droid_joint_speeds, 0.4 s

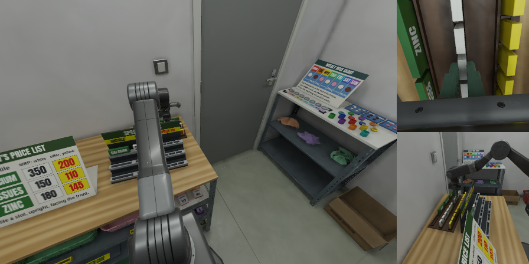R joints 10 70 40 0 71 -93, 750 -183 66, 0 1 -100, -99 12 0, 11. Torso joints 540. Base. Camera -90 -35 733, 68 -31 -66, -41 -91 0

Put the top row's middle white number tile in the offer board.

[-0.01, -0.24, -0.04, 0.00, 0.28, 0.01, 1.00, 0.000, 0.000, 0.000, 0.000]
